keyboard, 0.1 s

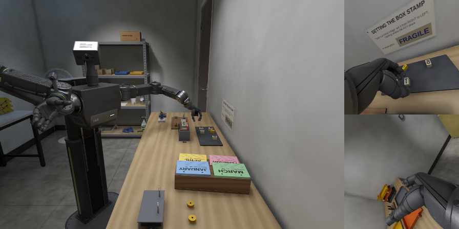R -351 158 538, 77 -2 -64, -59 38 -72, 81, tips 13 -10 103, 18 89 104, 3 90 105, -11 90 102, -24 88 86. L 179 438 1297, 10 97 -20, -92 1 -39, 29, tips 12 -18 105, 20 -60 106, 5 -60 105, -8 -33 55, -18 -33 50. Base. Camera 566, 0 29 96, 100 0 0

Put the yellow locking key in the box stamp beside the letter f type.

L> d15 f7 w8 k1 q4
